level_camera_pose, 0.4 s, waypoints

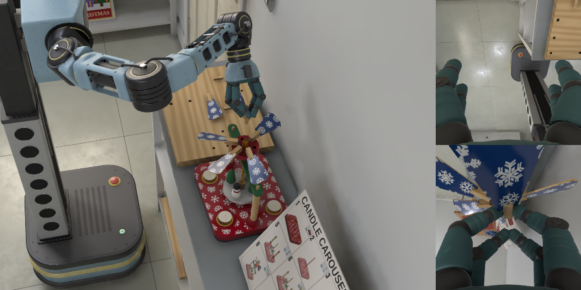R 120 1165 1113, 19 79 -59, 93 5 36, 7, tips 19 -12 130, 19 11 131, -19 7 131, -19 -4 131. L -112 1155 1722, 0 100 0, 23 0 -97, 112, tips 19 66 131, 19 -66 131, -19 -66 131, -19 66 131. Base. Camera 1475, 3 76 65, 100 -4 0
R530791528519579441593505536007t500500500i500500500m500500500r500500500 L472789681500600500523500403112t500500500i500500500m500500500r500500500 B500500500

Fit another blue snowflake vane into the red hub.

R528797522514579440596505529000t500509496i500484493m500486493r500514492
